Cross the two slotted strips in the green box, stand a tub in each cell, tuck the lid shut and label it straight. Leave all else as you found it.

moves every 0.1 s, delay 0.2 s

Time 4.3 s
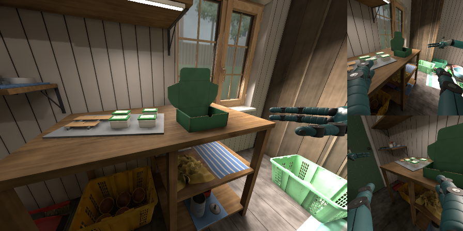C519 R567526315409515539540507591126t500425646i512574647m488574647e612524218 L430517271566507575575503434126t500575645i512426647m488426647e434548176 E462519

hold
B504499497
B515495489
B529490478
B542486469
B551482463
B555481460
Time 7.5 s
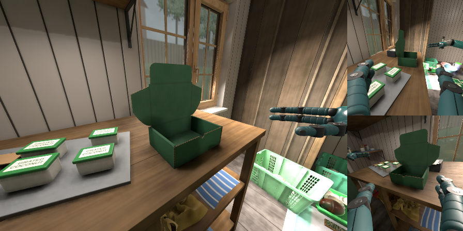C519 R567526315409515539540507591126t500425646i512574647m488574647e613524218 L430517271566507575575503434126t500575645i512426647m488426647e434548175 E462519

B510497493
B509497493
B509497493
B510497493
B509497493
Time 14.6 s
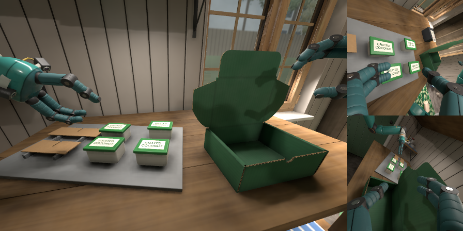C522 R565501310406526523499432573058t500456646i512531647m488531647e622525231 L445522318568563536572434479061t500543643i512464636m488464636e399530235 E490522

Rt500512500i500496500m500496500 L489504516480480505500t500496498i500501500m500501500e493479519
Rt500512500 L489504516482478506500t500495501i500505499m500505499e492479518
Rt500502499i500497499m500497499 L489504516483477506500t500500499i500500499m500500499e492477517
Rt500510497i500490498m500490498 L489505515484476507500t500501497i500499500m500499500e493477516
Rt500502500i500499500m500499500 L489503516486475508500e497478517
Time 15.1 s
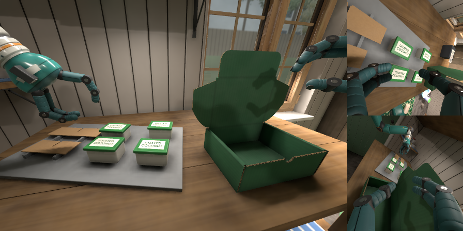C522 R565501310406527523499432573033t500473646i512523647m488523647e623524233 L439525326551581530575442531050t500535637i512467634m488467634e396519247 E490522

Rt500511498i500494499m500494499 L489505516486474509500e498477518
Rt500500501i500504501m500504501 L489505516486474509500e501476520
Rt500499501i500504501m500504501 L489505516487474509500e503473521
L490505516487474508500e505472521
L489505515488475508500e508473521
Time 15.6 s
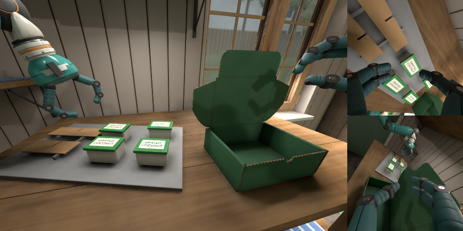C522 R565501310406527523499432573022t500479644i512518646m488518646e623524233 L432527334525594523556466576054t500536634i512465634m488465634e394507256 E490522

L491507514488478507500
L492508513490481506500
L493512511491483506500
L494519509492485506500
L495526509493487505500
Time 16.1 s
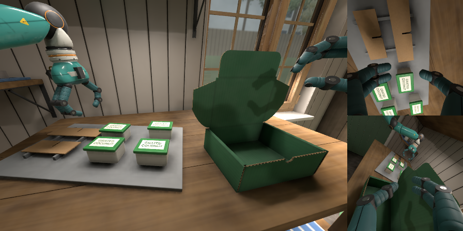C522 R565501310406527523499432573028t500477645i512522647m488522647e623524232 L427532342506599508522491597054t500536634i512465634m488465634e400495268 E490522

L496532506496491503500
L498535502
L500530500
L500522500
L500511500
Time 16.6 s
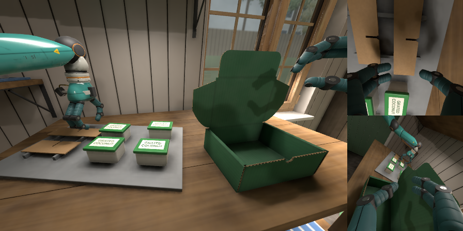C522 R565501310406527523499432573028t500477645i512522647m488522647e623524233 L424547344500600499506501600054t500536634i512465634m488465634e408496272 E490522

hold
hold
L501500499
L503501499
L504501499500501500500
L504501499
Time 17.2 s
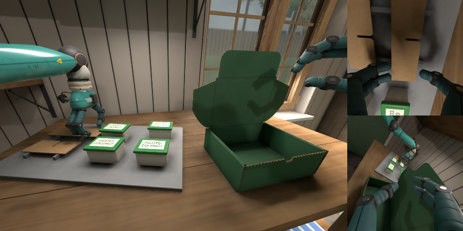C522 R565501310406527523499432573028t500477645i512522647m488522647e623524233 L424551344500600500506500600054t500536634i512465634m488465634e409498271 E490522

L504501498
L503503499
L501505500
L500506500
L500505500
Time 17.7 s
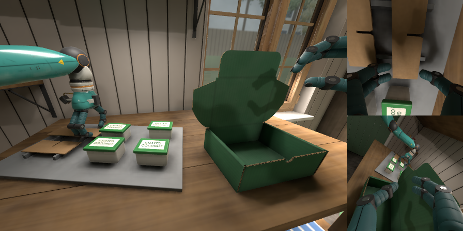C522 R565501310406527523499432573028t500477645i512522647m488522647e623524233 L427552344500600500507500600054t500536634i512465634m488465634e409499271 E490522

hold
hold
hold
L499500500501501500500t500495496i500505496m500505496
hold
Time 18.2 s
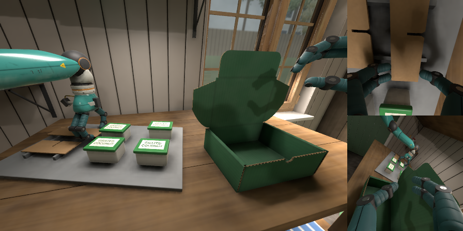C522 R565501310406527523499432573028t500477645i512522647m488522647e623524233 L427554344500600500507500600054t500536634i512465634m488465634e409500271 E490522

L500500500501500499500
Li500499500m500503499
Lt500500502i500501500m500501500
Lt500496501i500503499m500503499
Lt500493500i500505498m500505498
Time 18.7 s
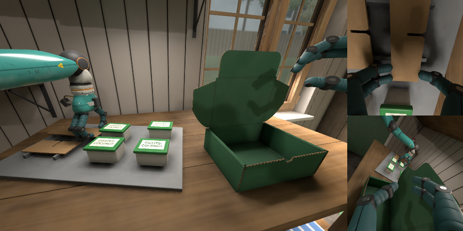C522 R565501310406527523499432573028t500477645i512522647m488522647e623524233 L426554344501600501507498600048t500534630i512469631m488469631e409500270 E490522

hold
Lt500491496i500507498m500507498
Lt500491495
Lt500493496i500505498m500505498
L500501500499500501500t500498499i500502499m500502499
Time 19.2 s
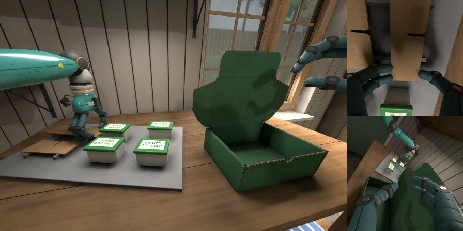C522 R565501310406527523499432573028t500477645i512522647m488522647e623524233 L426554344501600502507498600047t500534632i512469631m488469631e409500270 E490522

L500500500t500501502i500499500m500499500
L500500500499500500500t500502503i500498501m500498501
Lt500501502i500499500m500499500
Lt500503504i500496504m500496504
L500501500t500502503
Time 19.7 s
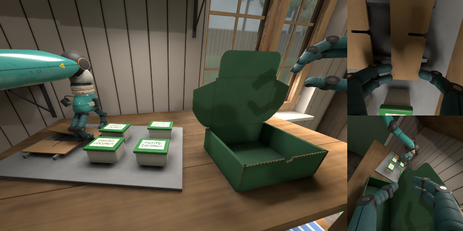C522 R565501310406527523499432573028t500477645i512522647m488522647e623524233 L426554344500600500507500600049t500535633i512468631m488469631e409500271 E490522

hold
L500501500t500499499
Lt500495495i500505496m500505496
Lt500493493
Lt500499498i500501500m500501500
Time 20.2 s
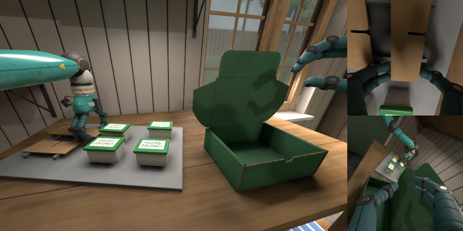C522 R565501310406527523499432573028t500477645i512522647m488522647e623524233 L426555344500600500507500600055t500537636i512464635m488464635e409500271 E490522

Lt500497500i500501502m500501502
Lt500494500i500504501m500505501
Lt500491498i500507499m500508499
Lt500492498
Li500507498m500505498
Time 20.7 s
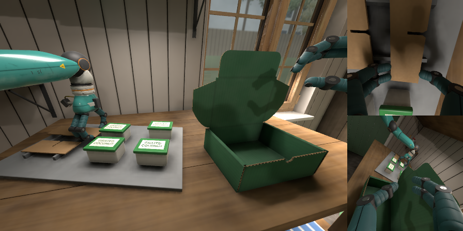C522 R565501310406527523499432573028t500477645i512522647m488522647e623524233 L426555344500600500507500600052t500535633i512466634m488465634e409500271 E490522

Lt500495498i500506498
Lt500494496i500509495m500503496
Lt500493495
hold
Lt500491497i500512496m500503499
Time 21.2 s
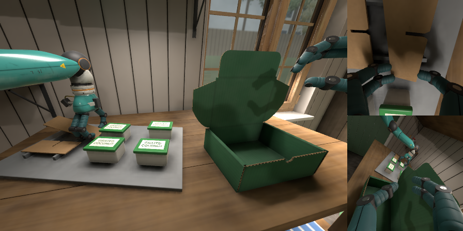C522 R565501310406527523499432573028t500477645i512522647m488522647e623524233 L427554344500600500507500600044t500531631i512467633m488473632e409500271 E490522

hold
hold
L500496501t500497500i500504500m500502500
L500492501t500502502i500499502m500499502
L500490500t500508504i500492504m500492504
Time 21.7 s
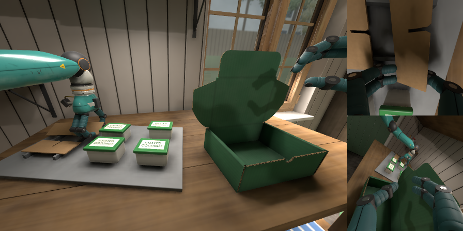C522 R565501310406527523499432573028t500477645i512522647m488522647e623524233 L426555344500600500507500600028t500522627i512477629m488477629e409500271 E490522

L500491500t500513504i500488505m500488505
L500491500t500511504i500489504m500489504
L500491500
L500495500t500503502
Lm500499500
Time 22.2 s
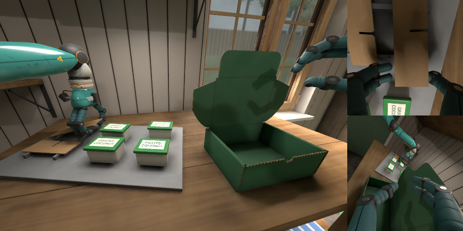C522 R565501310406527523499432573028t500477645i512522647m488522647e623524233 L426550344500600500507500600050t500534632i512467634m488467634e409498271 E490522

Lt500500499
Lt500501500
hold
hold
L500504500
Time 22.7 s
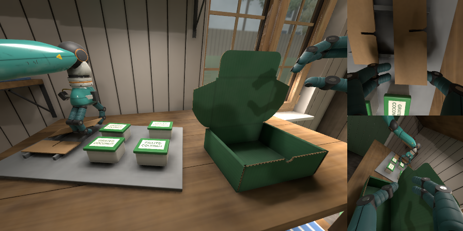C522 R565501310406527523499432573028t500477645i512522647m488522647e623524233 L426549344500600500507500600054t500536633i512465635m488465635e408498271 E490522

L500507499t500501503i500496506m500496506
L500510498t500509511i500490512m500490512
L500509499
Lt500506507m500495506
Li500499502
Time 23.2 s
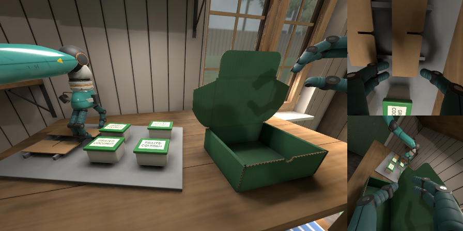C522 R565501310406527523499432573028t500477645i512522647m488522647e623524233 L426551344500600500507500600062t500539638i512460641m488460641e408499271 E490522

L500500500
hold
Lt500501500
hold
hold
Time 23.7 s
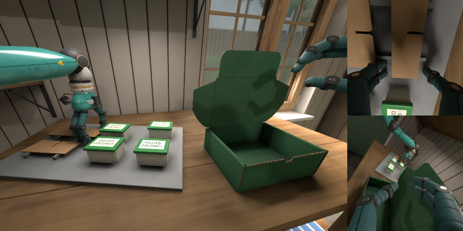C522 R565501310406527523499432573028t500477645i512522647m488522647e623524233 L426553343500600500507500600074t500545645i512455647m488455647e409499271 E490522

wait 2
L500497500t500495495i500508491m500508491
L500494500i500510488m500510488
L499493500t500494493i500505493m500505493
L497495500t500495494i500502495m500502495
L494498501t500496495
L492500501t500497496
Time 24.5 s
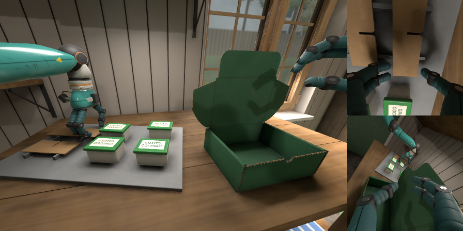C522 R565501310406527523499432573028t500477645i512522647m488522647e623524233 L426551343500600500507500600060t500541640i512464637m488464637e408498271 E490522

L492501501t500499502i500501500m500502500
L492501501500501501500t500502501i500500499m500500499
L492501500t500500501i500501499m500501499
L492501500t500496499i500504499m500503499
L495501500t500499497i500499500m500499500
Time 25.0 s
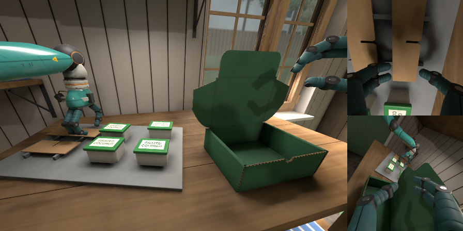C522 R565501310406527523499432573028t500477645i512522647m488522647e623524233 L422550344500600500508500600054t500537637i512465635m488465635e407498271 E490522

Li500499500
hold
Lm500499500
L500501500
L500502500
L500504500
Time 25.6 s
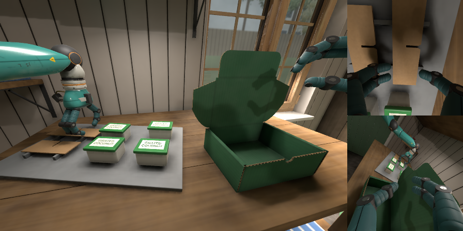C522 R565501310406527523499432573028t500477645i512522647m488522647e623524233 L420551344499600500508500600053t500536633i512465634m488465634e406497270 E490522

L500505501500500499500e504505500
L500505501e504505500
L500504500e502502500
L500503500e500501500
L500504500
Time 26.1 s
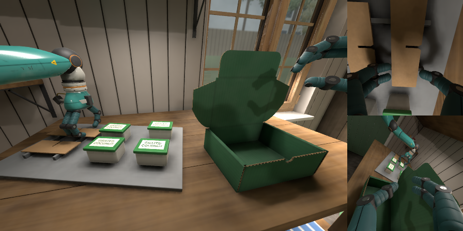C522 R565501310406527523499432573028t500477645i512522647m488522647e623524233 L420552344500600500508500600054t500536633i512465634m488465634e408499270 E490522

L500504500
R500500500 L500500500
hold
hold
Lt500501501
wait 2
L500502500
L499503500499501501500t500497498i500504496m500505496
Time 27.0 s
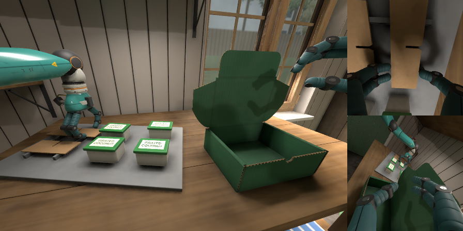C522 R565501310406527523499432573028t500477645i512522647m488522647e623525232 L420553344500600500508500600054t500536633i512465634m488465634e407499270 E490522

L499504499t500495496i500505496
L500503499499500500500m500505497
L500502499t500499500i500499500m500504499
Lt500501503i500501500m500501500
L500501500t500498502i500502500m500502500
hold
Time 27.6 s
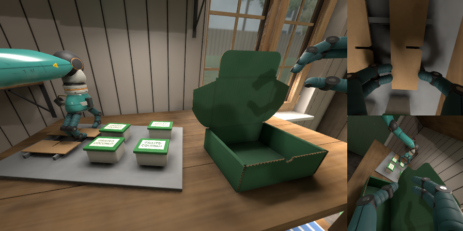C522 R565501310406527523499432573028t500477645i512522647m488522647e623525232 L420554344500600500509500600047t500533630i512469631m488469631e408499270 E490522

hold
Li500502499m500502499
hold
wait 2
R490498503503497498500 L500492500
R478495507506493495500 L500481500
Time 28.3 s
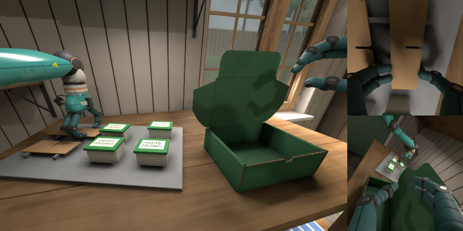C522 R565501310406527523499432573028t500477645i512522647m488522647e622525233 L420554344500600500509500600048t500533632i512468631m488469631e408499271 E490522

R465492511509489492500 L500468500t500496498i500503499m500503499
R456490513511486490500 L501461499500502499500t500495497i500504499m500504499
R451489514512485490500 L506460495502507497500
R451490514512485490500 L511465490504513495500t500494497i500505499m500505499
R452490513513485489500 L516472484506520492500t500493497e477496486
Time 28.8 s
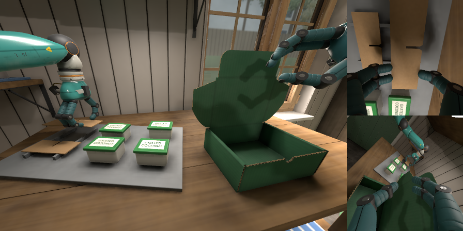C522 R551498314407534513481424562028t500477645i512522647m488522647e621521247 L420542344500600500510500600048t500533632i512469631m488469631e405494271 E490522

R452489513513485489500 L520474481508525489500i500506498m500506498e473494483
R451489514513485490500 L522476479508527488500e474494482
R451489514513485490500 L523478479508527488500t500492497i500507498m500507498e480498484
R451489514513485490500 L524477480508528488500e485502487
R451489514513485489500 L524477480509528488500e489504489
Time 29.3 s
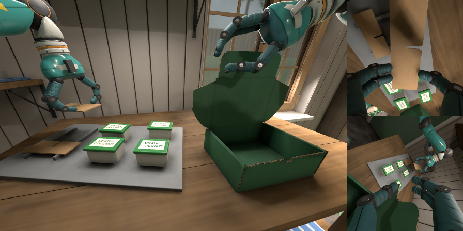C522 R525493321414551497451420534028t500477645i512522647m488522647e610510275 L430526336517598509544484588048t500533631i512469631m488469631e394491264 E490522

R451489514512485489500 L523479479509527488500e492507490
R452488513512486490500 L523478479510527488500
R460492510510489492500 L525484478511527488500
R472494507508492495500 L526489477513525489500
R486496504505496497500 L528494476515524489500
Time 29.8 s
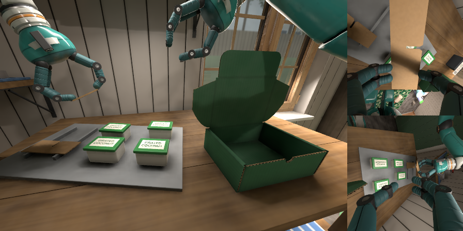C522 R499487328428569488431428498028t500477645i512522647m488522647e587494297 L443513325542590511575459551048t500533631i512469631m488469631e388493258 E490522

R496498501502499499500 L529498475517523489500
L529501475517522489500
L529502475516520490500
L533502473514516492500
L535501472511512494500
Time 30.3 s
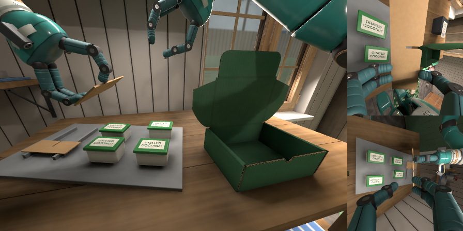C522 R491486329433573488428432487028t500477645i512522647m488522647e579489302 L459510312563577513577437501048t500533631i512469631m488469631e386503250 E490522

L532494484506507496500e513511505
L525487498
L519485506
R500501501 L512488507
L505493504
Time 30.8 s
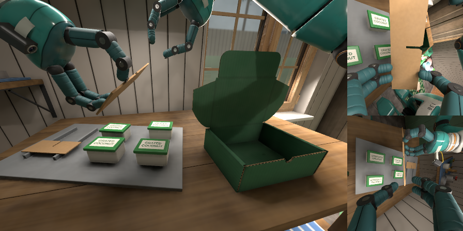C522 R491486329433573488428432488028t500477645i512522647m488522647e579489301 L474509302572568512569432476048t500533631i512469631m488469631e391510250 E490522

hold
L500500500
hold
R499501500t500504500i500496500m500496500
R497505499499499501500t500505500i500495500m500495500
R495510498498499502500t500501500i500499500m500499500
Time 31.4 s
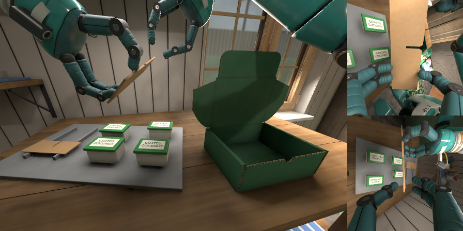C522 R491486329433573488428432488028t500477645i512522647m488522647e579489301 L479504304572568512569432476048t500533631i512469631m488469631e393508254 E490522

R493513498t500507498i500494498m500494498
R492513497499500501500t500501500i500499500m500499500
R491512497t500507498i500495499m500495499
R490511498t500501501i500499501m500499501
R491509498t500503501i500496501m500496501
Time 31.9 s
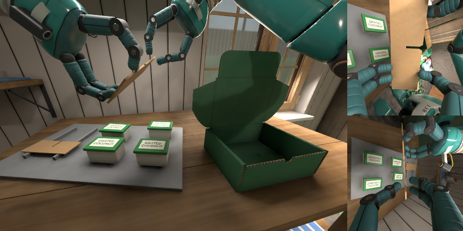C522 R488492328432571486429430489016t500483645i512516646m488516646e578493300 L479504304572568512569432476048t500533631i512469631m488469631e393508254 E490522

R493508499t500502502i500496501m500496501
Rt500504500i500495500m500495500
Rt500505500i500494500m500494500
Rt500506500i500494500m500494500
Rt500505500i500494500m500494500
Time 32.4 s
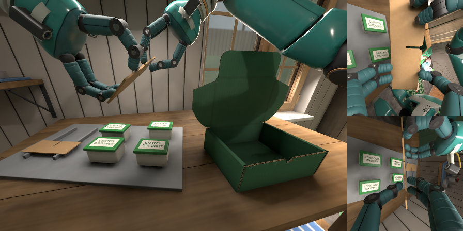C522 R484495328432571486429430489006t500488646i512511647m488511647e576496300 L479504304572568512569432476048t500533631i512469631m488469631e393508254 E490522

Rt500501499i500498499m500498499
Rt500510494i500491495m500491495
Rt500520489i500485492m500485492
Rt500525485i500480490m500481490 Lt500491496m500506499
R500500500i500481490 Lt500493497i500505499m500505499
Rm500481490 Lt500498499i500502500m500502500
Lt500501501i500499501m500499500
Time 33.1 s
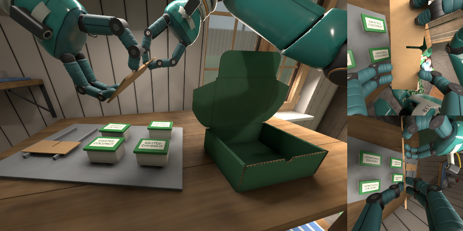C522 R484495328431571486429430489000t500492645i512507646m488507646e576496300 L479504304572568512569432476048t500534631i512469631m488469631e393508254 E490522

Lt500502503i500498503m500498501
Lt500504505i500496505m500496503
Lt500505507i500495507m500496507
Li500495506m500495507
Lt500502502m500496505
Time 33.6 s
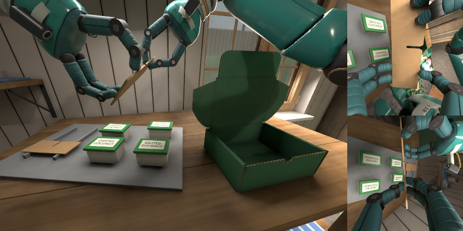C522 R484495328431571486429430489000t500493644i512507646m488507646e576496300 L479504304572568512569432476052t500536634i512466634m488467632e393508254 E490522

Lt500502501
Lt500500499m500499501
hold
Lt500500499
Lt500501500
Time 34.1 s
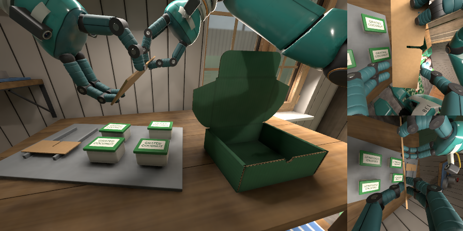C522 R484495328432571486429430489000t500493644i512507646m488507646e576496300 L479504304572568512569432476062t500540639i512461640m488461640e393508254 E490522

L497497500
L493494499
L487488498
L482484497t500498498i500504494m500504495
L475485496497497502500t500496497i500501500m500501500
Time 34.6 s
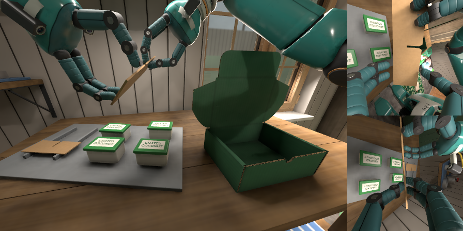C522 R484495328431571486429430489000t500493644i512507646m488507646e576496300 L477503304572568512569432476062t500540638i512461640m488461640e392507254 E490522

R500500500499500500500 L468489495493493504500t500495499i500502500m500503500
R499501499498501500500 L461496495489487506500t500498496i500501497m500501497
R499501499497503500500 L458504497485482508500t500499501i500503498m500503498
R499501498496504500500 L463511502486479508500t500496501i500504498m500504498
R499501498496505500500 L471515507488478508500t500500499i500500499m500500499
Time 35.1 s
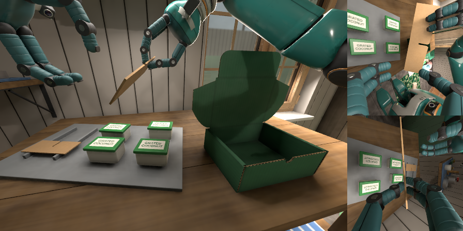C522 R484495327431571485429430491000t500493644i512507646m488507646e576496300 L460498301565574513575435495053t500535635i512465637m488465637e384500249 E490522

R498502498494506499500 L476518511489476509500t500499500i500500499m500501500
R497502498493507499500 L477519514489474510500t500503499i500498499m500498499e497493499
R497502497492508499500 L477520514489474510500t500502499i500499499
R497503497491509499500 L477520514489474509500t500501498m500499499
R497503496490510500500 L477520515489473509500
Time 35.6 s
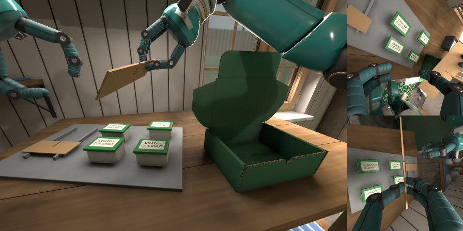C522 R483496326430570485428430506000t500493644i512507646m488507646e576497299 L444507306546587519576451543052t500535635i512466635m488466635e378495244 E490522

R497503496489511500500 L477521515489473510500
R496504496488512499500 L477521515489474510500
R495504495487513499500 L477520515489474510500e504488512
R495504494486514499500 L477521515489474510500e505487513
R496504494485515498500 L478521515489475509500e507488514
